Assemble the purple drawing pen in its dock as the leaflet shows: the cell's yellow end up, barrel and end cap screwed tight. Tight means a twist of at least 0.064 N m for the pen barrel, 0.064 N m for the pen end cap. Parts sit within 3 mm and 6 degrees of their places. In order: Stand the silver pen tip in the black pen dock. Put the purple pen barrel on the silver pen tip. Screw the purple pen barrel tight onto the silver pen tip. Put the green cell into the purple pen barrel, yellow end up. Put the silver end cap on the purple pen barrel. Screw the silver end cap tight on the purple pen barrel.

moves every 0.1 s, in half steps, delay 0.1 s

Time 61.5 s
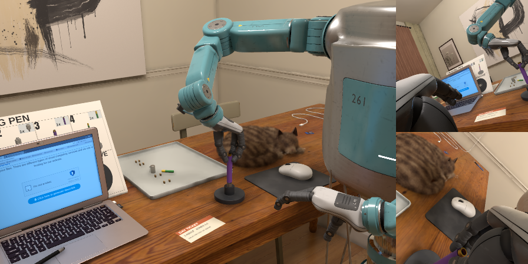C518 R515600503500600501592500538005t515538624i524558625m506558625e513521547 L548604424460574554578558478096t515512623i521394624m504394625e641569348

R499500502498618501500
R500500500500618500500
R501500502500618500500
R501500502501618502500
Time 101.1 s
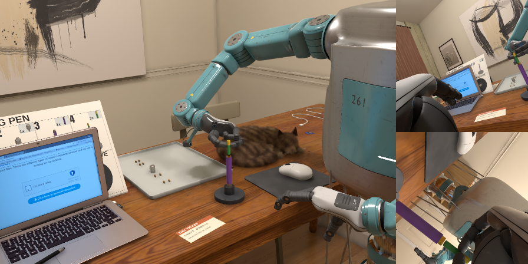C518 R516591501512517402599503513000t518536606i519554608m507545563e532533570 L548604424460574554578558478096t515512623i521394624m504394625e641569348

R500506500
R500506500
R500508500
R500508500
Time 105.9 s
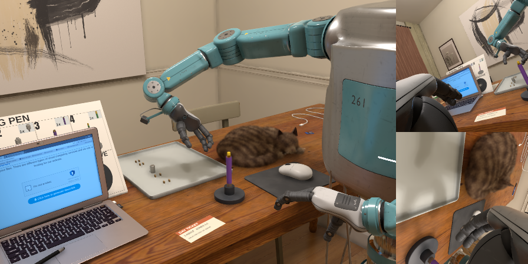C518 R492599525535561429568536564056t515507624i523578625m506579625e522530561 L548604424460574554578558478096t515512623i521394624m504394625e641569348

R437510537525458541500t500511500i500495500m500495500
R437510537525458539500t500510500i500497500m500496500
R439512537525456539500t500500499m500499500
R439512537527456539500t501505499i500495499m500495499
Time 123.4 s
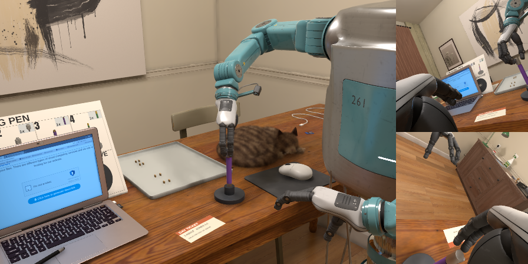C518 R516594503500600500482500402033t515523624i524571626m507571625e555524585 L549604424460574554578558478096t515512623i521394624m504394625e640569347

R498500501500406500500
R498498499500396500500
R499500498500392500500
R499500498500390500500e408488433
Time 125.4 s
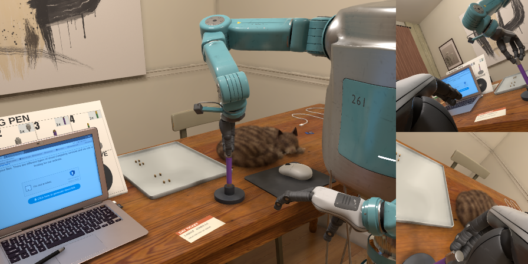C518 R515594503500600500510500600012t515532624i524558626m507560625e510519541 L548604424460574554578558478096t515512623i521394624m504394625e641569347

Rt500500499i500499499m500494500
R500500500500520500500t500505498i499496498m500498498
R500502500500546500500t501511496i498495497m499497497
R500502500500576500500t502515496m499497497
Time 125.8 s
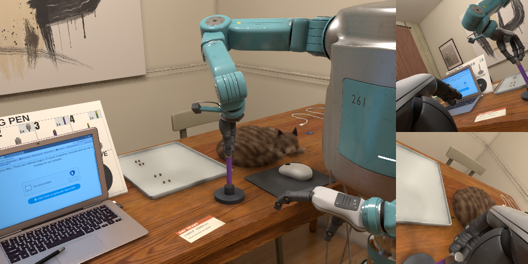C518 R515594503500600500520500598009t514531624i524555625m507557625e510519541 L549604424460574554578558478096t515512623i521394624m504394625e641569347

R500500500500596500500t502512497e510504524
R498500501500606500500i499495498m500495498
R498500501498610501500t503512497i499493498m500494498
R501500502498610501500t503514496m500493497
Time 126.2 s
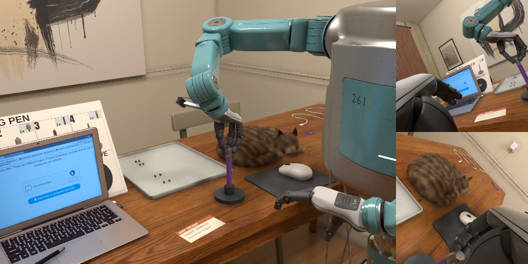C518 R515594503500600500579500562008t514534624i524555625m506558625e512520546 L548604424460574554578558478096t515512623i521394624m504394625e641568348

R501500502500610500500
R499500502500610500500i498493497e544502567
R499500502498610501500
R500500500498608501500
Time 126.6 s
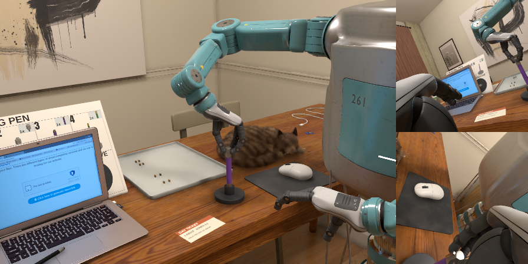C518 R515594503500600500599500484007t514534624i525554625m507558625e520522559 L549604424460574554578558478096t515512623i521394624m504394625e641569348

R502500501500608500500
R502502501500610500500
R501502502498610501500
R501500502498608501500
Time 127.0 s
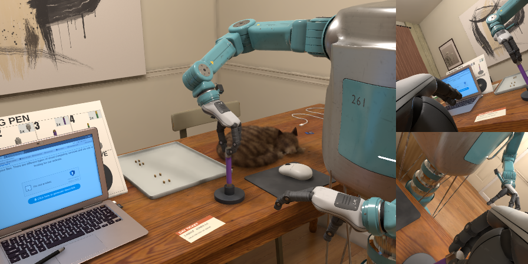C518 R515594503500600501557501418007t514534624i525554625m507558625e535523574 L548604424460574554578558478096t515512623i521394624m504394625e641569347

R502502501500606500500t503513496
R502500499498594501500t501506498i499497499m500497499e573506535
R502500499499578502500t500499500i500501500m500501500
R502500499501552502500
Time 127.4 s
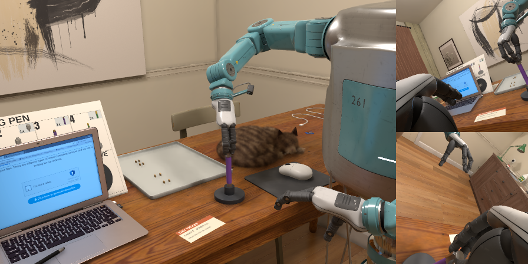C518 R515594504500600500487500401008t514533624i525555625m507558625e552524584 L549604424460574554578558478096t515512623i521394624m504394625e640569347

R502500499500524500500t500499500i500502500m500502500
Rt501498500i500502500m500502500
Rt501497500i500504500m500503500
Rt501491500i500513500m500509500
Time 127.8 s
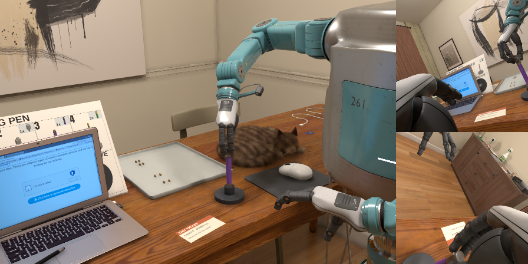C518 R515594503500600500471500404012t514531624i525557625m507560625e556524585 L548604424460574554578558478096t515512623i521394624m504394625e640569347

Rt500491500i499514500m500510500
Rt500494500i499510500
hold
R500500500500494500500i500501500
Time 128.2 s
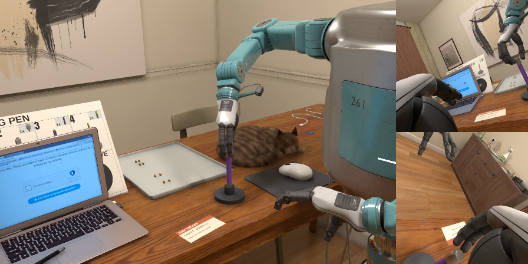C518 R516594504500600500471500404032t515523624i524570625m507570625e556524585 L548604424460574554578558478096t515512623i521394624m504394625e640569347

R500500500500470500500
R498500501500440500500
R498500499500412500500
R499500498500396500500
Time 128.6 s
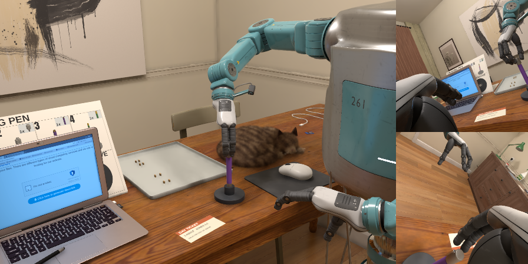C518 R515594504500600500501500400033t515523624i524571625m507571625e552524584 L549604424460574554578558478096t515512623i521394624m504394625e640569347

R499498498500388500500e408494448
R499500498499386498500
R498500499500386500500e409488429
R499502498502386499500
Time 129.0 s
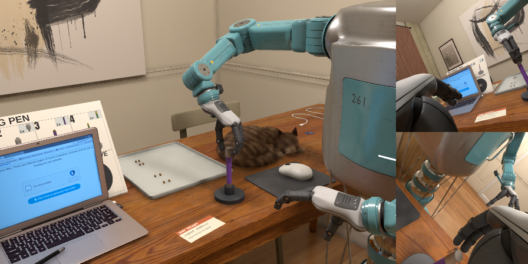C518 R515594503500600499573499432033t515523624i524571625m507571625e535523574 L549604424460574554578558478096t515512623i521394624m504394625e641568348

R498500499502386501500
R500500500502386501500e436492422
R500500500502386501500
R500500500502386501500
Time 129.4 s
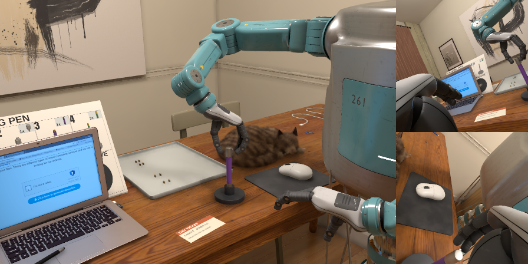C518 R515594503500600499600500508033t515523624i524571625m507571625e520522559 L548604424460574554578558478096t515512623i521394624m504394625e641569347

R500502500502386501500
R500500500501386502500t501504500i500496500m500496500e473490445
R500500500500386500500t501505500i500495500m500495500
R500500500502392499500t500505500i500495500m500495500
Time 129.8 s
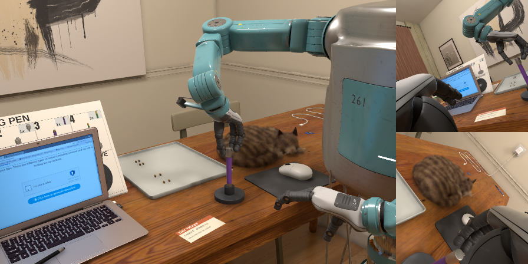C518 R515594503500600499560501580030t515524624i524569625m507569625e512520546 L548604424460574554578558478096t515512623i521394624m504394625e641569347

R502502499502408501500t500504500i500495500m500495500
R502500499501430502500t500504500i500495500m500495500e495490487
R500500500500462500500t500504500i500495500m500495500
Rt500504500i500494500m500495500
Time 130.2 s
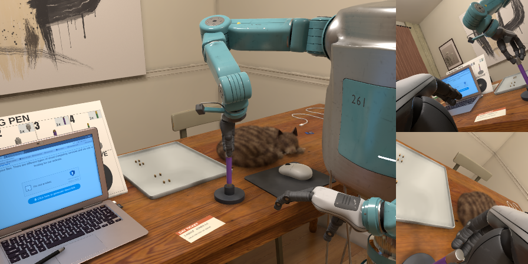C518 R516594503500600500503500600018t515530624i524563626m507563625e510519541 L549604424460574554578558478096t515512623i521394624m504394625e641569347

Rt500504500i500494500m500495500
Rt500504500i500494500m500495500
Rt500499500i500494500m500494500
R500500500500506500500t500504499i499498499m499498499
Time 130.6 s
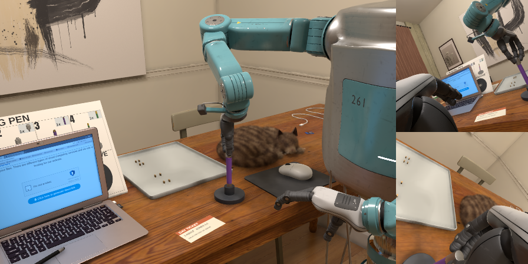C518 R515594503500600500501500600010t515532625i525557626m507558626e510518541 L549604424460574554578558478096t515512623i521394624m504394625e641569347

R500500500500530500500t501510497i498497498m499497498
R500502500500560500500t502517494i498496497m499496496
R498502501500588500500t502516495m500495497
R498500501498604501500i499493498m500493497
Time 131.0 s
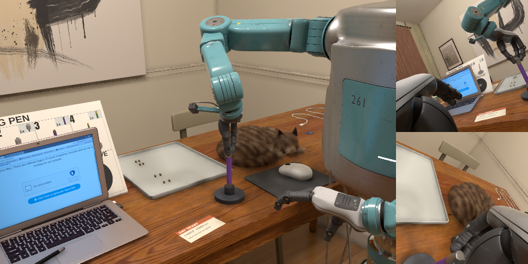C518 R515594503500600500531500595008t515534624i524557625m506558625e510519541 L548604424460574554578558478096t515512623i521394624m504394625e641569347

R500500500498610501500t502513496e519506541
R500500500500612500500
R500500500500612500500
R501500502500612500500
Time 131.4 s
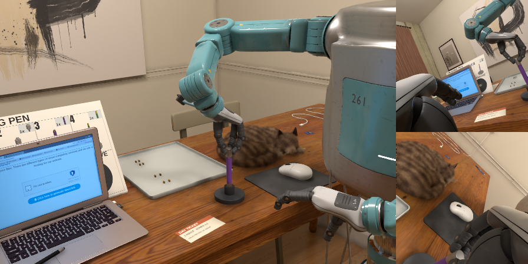C518 R515594503500600500591500542007t515535624i524556626m506558625e514521549 L549604424460574554578558478096t515512623i521394624m504394625e641568348

R499500502498612501500e547500570
R499500502498614501500
R501500502498614501500
R501500502500612500500
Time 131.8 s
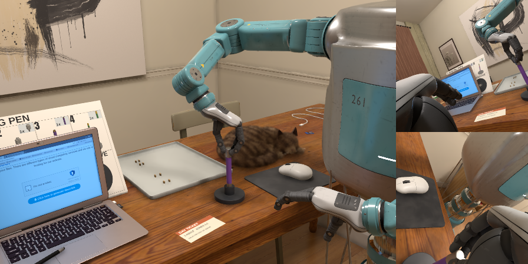C518 R515594503500600500592500461007t515535624i524556626m506558625e524522563 L548604424460574554578558478096t515512623i521394624m504394625e641569347

R501500502500612500500
R502502501498610501500
R502502501498608501500
R502502501501602502500t502511497i498494498m500494498
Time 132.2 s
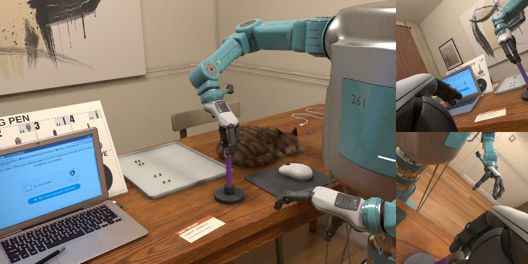C518 R515594504500600500534500406007t515535624i524556626m506557625e541523578 L548604424460574554578558478096t515512623i521394624m504394625e641569347

R502500499501588502500t501504499i499498499m500498499e567504528
R504500499499572502500t500499500i500501500m500501500
R501500498498544501500t500499500
R501500498498518501500t500499500i500502500m500502500
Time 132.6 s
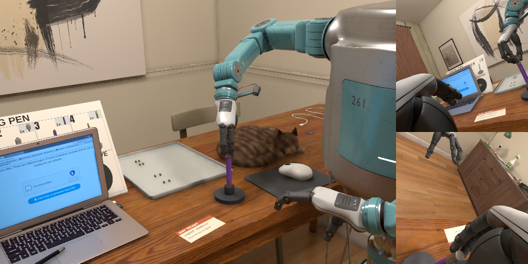C518 R516594504500600500474500403010t515533624i524557626m507559625e555524585 L549604424460574554578558478096t515512623i521394624m504394625e640569347

Rt500498500i500503500m500502500
Rt501495500i500507500m500506500
Rt501489500i500513500m500511500
Rt501492500i500511500
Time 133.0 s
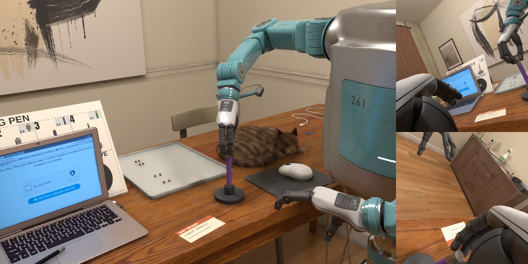C518 R516594503500600500471500404018t515529624i524562626m507563625e556524585 L548604424460574554578558478096t515512623i521394624m504394625e640569347

Rt500495500
Ri500502500
R500500500500498500500
R499500502502480499500
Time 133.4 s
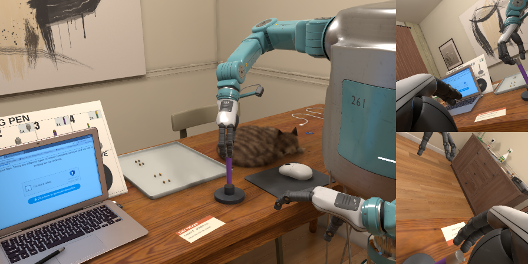C518 R516594503500600500471500404033t515523624i524571626m507571625e556524585 L548604424460574554578558478096t515512623i521394624m504394625e640569347

R499500502502454499500
R500500500500426500500
R499500498499404498500
R498498499499392498500
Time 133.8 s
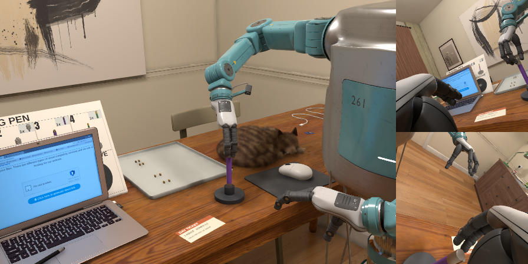C518 R516594504500600501510501401033t515523624i524571626m507571625e551524583 L549604424460574554578558478096t515512623i521394624m504394625e640569347

R497498497500388500500e407492444
R499500498500388500500
R498500501500388500500
R500502500502390499500
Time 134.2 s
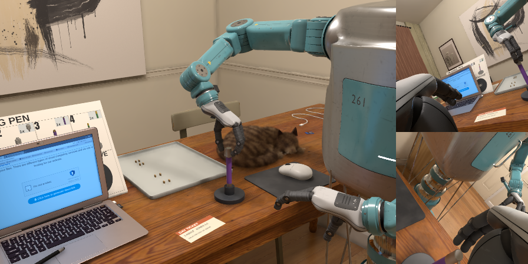C518 R515594503500600499579500439033t515523624i524571626m507571625e533523572 L548604424460574554578558478096t515512623i521394624m504394625e641569347

R499500498502390501500
R499500498502388501500e441488424
R499500498502388501500
R500500500501390502500
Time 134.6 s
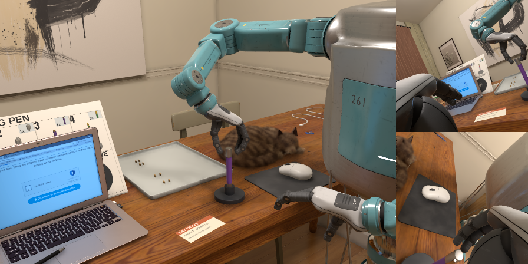C518 R515594503500600500599500516033t515523624i524571626m507571625e519522557 L548604424460574554578558478096t515512623i521394624m504394625e641569347

R500502500500390500500t500501500i500498500m500498500
R500500500502390499500t500505500i500494500m500494500
R500500500502390501500e481490458
R501500498501404502500t500505500i500494500m500494500
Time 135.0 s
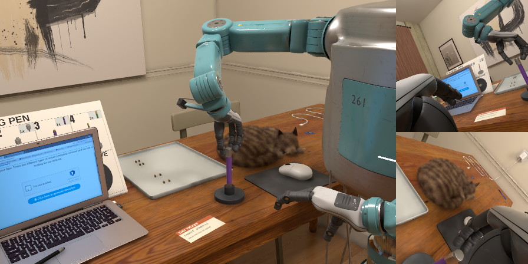C518 R515594503500600500556500583028t515525624i524568626m507567626e512521545 L548604424460574554578558478096t515512623i521394624m504394625e641569347

R501500498500422500500t500504500i500494500m500494500
R500500500500452500500t500504500i500494500m500494500
R500500500500480500500t500504500i500494500m500494500
R500500500t500504500i500494500m500494500
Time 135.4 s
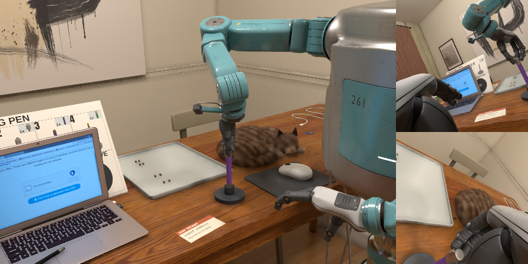C518 R515594503500600500510500599016t515530624i524561626m507560626e510519541 L549604424460574554578558478096t515512623i521394624m504394625e640569347

Rt500504500i500494500m500494500
Rt500499500i500493499m500494499
Rt500504499i499497499m500498499
R500502500500520500500t501511497i498496498m499497498
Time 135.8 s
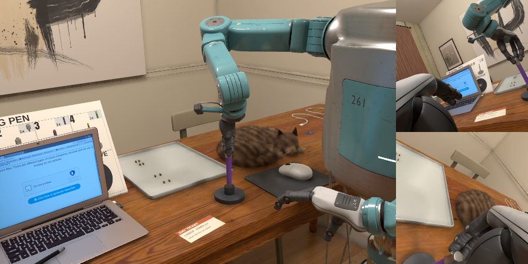C518 R516594503500600500510500599010t515530625i525555626m507555626e510519541 L549604424460574554578558478096t515512623i521394624m504394625e640569347

R500502500500546500500t502518495i498496498m499496497
R499502502500572500500m499495497e505502513
R499500502500592500500i498492497m500492496
R500500500500604500500
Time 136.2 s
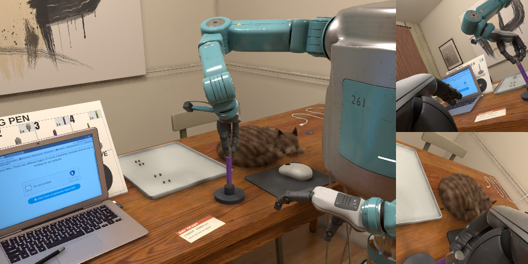C518 R515594503500600500547500588008t515534624i524556626m506556625e511520543 L548604424460574554578558478096t515512623i521394624m504394625e641569347

R500502500500608500500
R498500501500608500500
R499500502500606500500e534502557
R501502502498606501500
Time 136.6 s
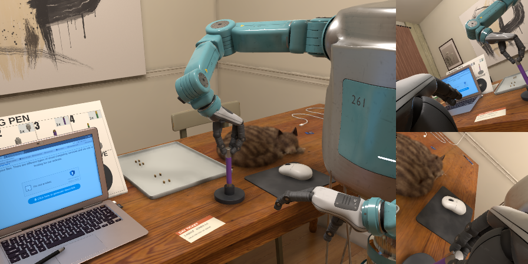C518 R515594503500600500596500528008t515533624i524556626m507556625e515522552 L548604424460574554578558478096t515512623i521394624m504394625e641569347

R500500500498606501500
R501500502500606500500
R501502502500606500500
R501502502498608501500
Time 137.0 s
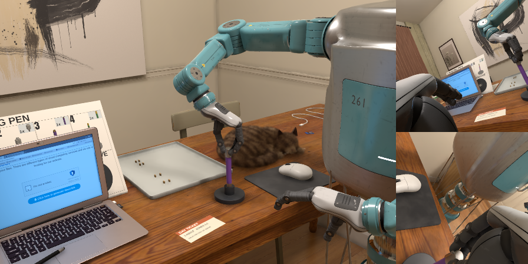C518 R515594503500600501588500452008t515533624i524556626m507556625e526523566 L548604424460574554578558478096t515512623i521394624m504394625e641569347

R501502502498608501500
R502502501500606500500
R502502501500606500500t502513496i499493498m499493497
R502502501498594501500t501506499i499497499m499497499
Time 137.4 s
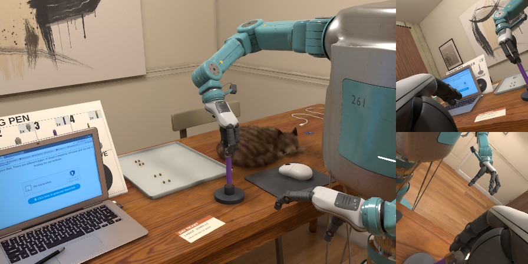C518 R515594503500600501527501404008t515533624i524556626m507556625e542524579 L549604424460574554578558478096t515512623i521394624m504394625e641569347

R502500499499576502500t500499500i500501500m500501500e556504525 Le501500502
R501500498499546502500
R501500498498520501500t500498500i500502500m501502500
Rt500498500i500502500m500502500
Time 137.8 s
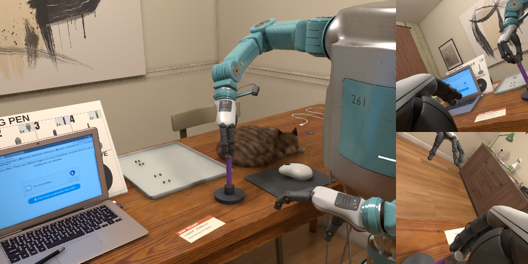C518 R515594503500600500480500402011t515531625i524557626m507558626e554524585 L549604424460574554578558478096t515512623i521394624m504394625e641569347

Rt501496500i500504500m500504500
Rt501492500i500512500m500511500
Rt500492500i500512500m500512500
Rt500495500m499509500
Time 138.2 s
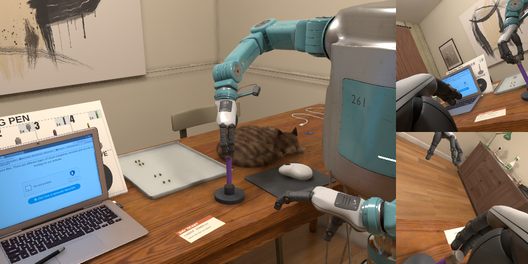C518 R516594503500600499479499402024t515526625i524564626m507565626e555524585 L548604424460574554578558478096t515512623i521394624m504394625e641569347

hold
hold
R499502502502470499500
R499500502502438499500
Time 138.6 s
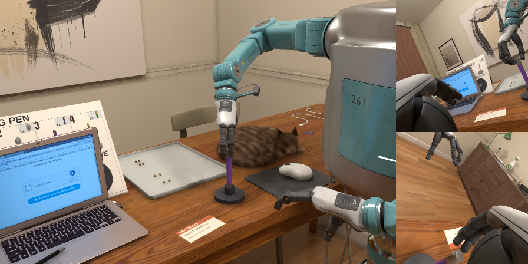C518 R516594503500600500482500402033t515522625i524571626m506571626e555524585 L549604424460574554578558478096t515512623i521394624m504394625e641569347

R498500501500410500500
R498500499500392500500
R499500498500382500500
R499498496500380500500
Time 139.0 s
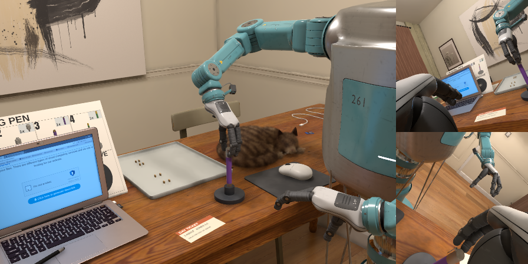C518 R515594504500600500548500412034t515522625i524571626m506571626e542524579 L548604424460574554578558478096t515512623i521394624m504394625e641569348

R499500498500380500500e409490422
R499500498502380499500
R498500501502380501500
R500500500502380501500
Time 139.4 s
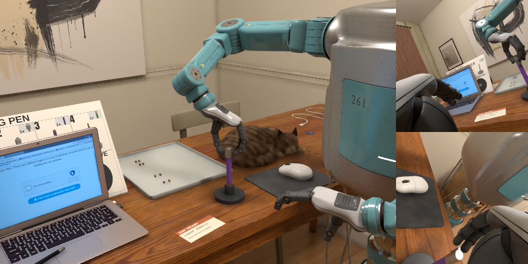C518 R515594503500600499598500481034t515522625i524571626m506571626e524522564 L548604424460574554578558478096t515512623i521394624m504394625e641569347

R500500500502380501500
R500502500502380501500e462494433
R500502500502380501500
R499500498502380499500t500504500i500495500m500496500
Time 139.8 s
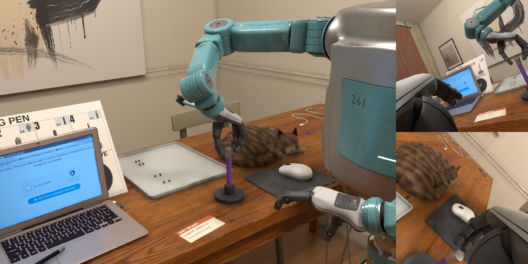C518 R515594503500600499577500564034t515522625i524571626m506571626e514521549 L548604424460574554578558478096t515512623i521394624m504394625e641569347

R502500499502382499500t500507500i500493500m500494500e484490461
R502500499500386500500i500493500
R500500500500402500500t500506500i500493500m500494500
R500500500500424500500t500505500i500493500m500494500
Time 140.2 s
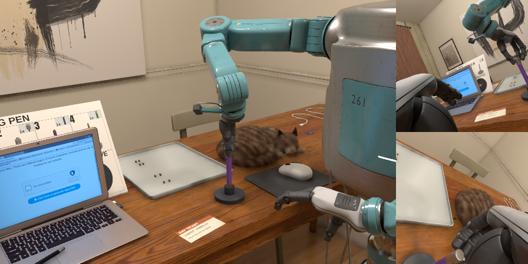C518 R516594503500600500502500600021t515528625i524564626m506566626e511519541 L548604424460574554578558478096t515512623i521394624m504394625e641569348

R500500500500458500500t500504500i500493500m500494500
R502500499500486500500t500505499i500493499m500494499
Rt500505499i500493499m500494499
R500500500t500501500i500498500m500494500
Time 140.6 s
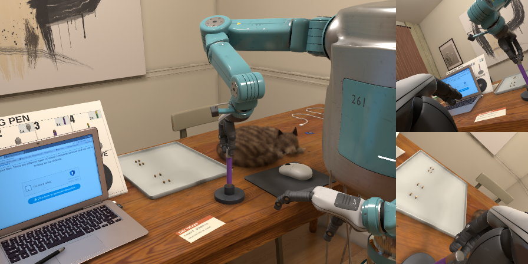C518 R516594503500600500475500597010t515533625i524557626m506559626e511519542 L548604424460574554578558478096t515512623i521394624m504394625e641569348

Rt500504499i499497499m500498499
R500500500500504500500t501512496i498495497m500496497
R500502500500528500500t502515495i498494497
R498502501500558500500e498502494
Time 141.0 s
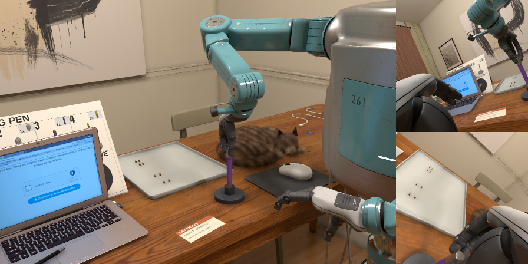C518 R516594503500600500479500598008t515533624i524555625m506557625e511519542 L548604424460574554578558478096t515512623i521394624m504394625e641569348

R498500501500586500500i498493498m499493497
R500500500500606500500t502513496i498492498
R500500500500614500500t502515495i498491497m499492496
R498500501500616500500t502517494i498490496m500491496e515504535
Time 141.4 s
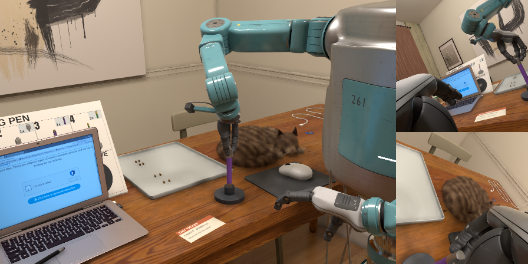C518 R516594503500600500544500590007t515534624i524555626m506558625e511521543 L548604424460574554578558478096t515512623i521394624m504394625e641569347

R498500501500616500500
R499500502500616500500t503518494
R501500502500616500500
R501500502498616501500
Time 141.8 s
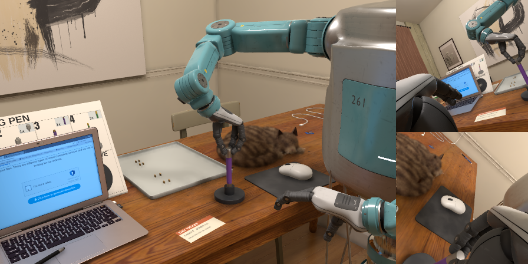C518 R515594503500600500597500525007t514534624i524554625m507558625e515522552 L548604424460574554578558478096t515512623i521394624m504394625e641569347

R501500502500616500500e556500572
R501500502500612500500
R500500500498596501500
R502500501498576501500
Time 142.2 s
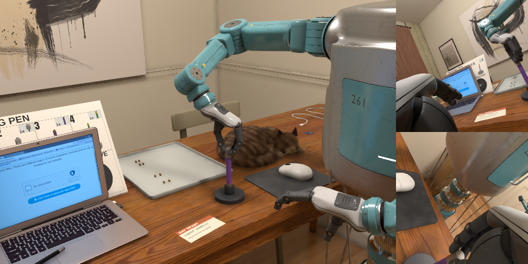C518 R515594503500600500584500445006t514535624i524554625m507558625e527523567 L548604424460574554578558478096t515512623i521394624m504394625e641569347

R502500501500560500500
R500500500500552500500
R500500500501548502500
R500500500501546502500t505518494
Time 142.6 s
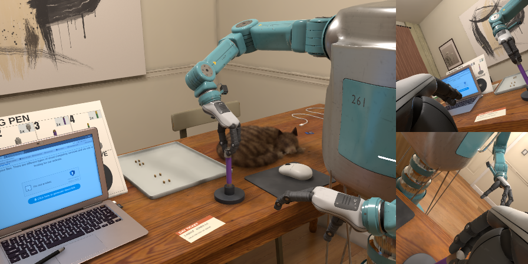C518 R515594503500600500552500414006t514535624i524554625m507558625e537523576 L548604424460574554578558478096t515512623i521394624m504394625e641569347

R502502499498546501500t505515495i498493497m499492496
R502502501498546501500t506513496i498495498m499493497
R501500502500546500500t506514496i498494498m499492497
R500500500500548500500t507516495i498493498m499490496
